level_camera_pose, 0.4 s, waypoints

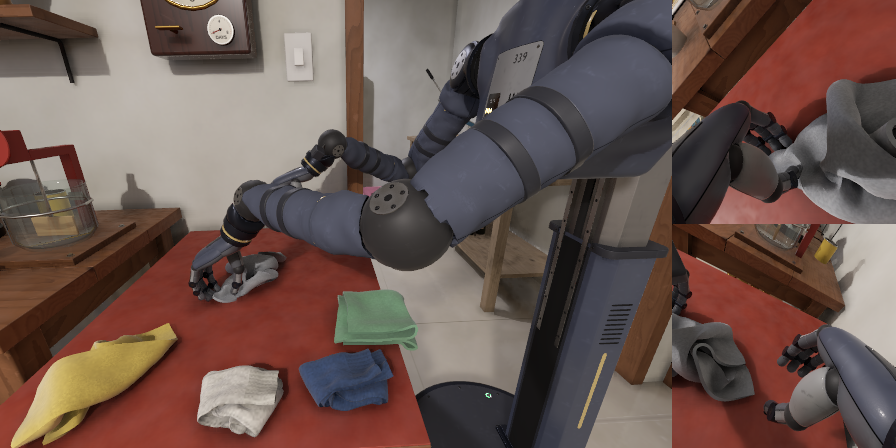R -145 254 755, -15 98 -16, -98 -13 11, 44, tips 15 17 125, 21 76 126, 4 76 125, -12 76 121, -28 78 109. L -239 345 552, 4 100 0, 99 -4 -15, 26, tips 15 -29 123, 21 -69 124, 4 -72 125, -13 -70 121, -28 -72 109. Base. Camera 1161, -1 35 94, 100 3 0
R464563439485598484402487511044t500500500i500500500m500500500r500500500l500500500 L440586388504600500599496485026t500500500i500500500m500500500r500500500l500500500 B500500500

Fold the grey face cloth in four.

R464564439485598484402487511044 L441587387503600500599497485002t502486496i500510498m500508499r500507500l501507500
